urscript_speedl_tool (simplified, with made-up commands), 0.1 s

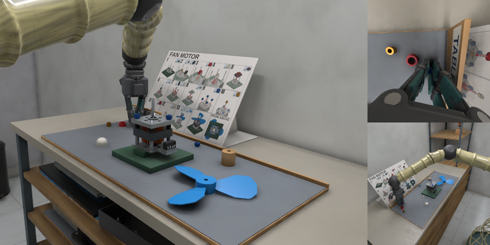R -161 291 1126, 0 100 0, 91 0 41, 10. Camera 326, 1 26 97, 100 -3 0

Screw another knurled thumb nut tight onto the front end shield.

speedl(in_tool([-0.056, -0.003, -0.060, 0.00, 0.00, -0.22]), a=5)
rq_move(236)
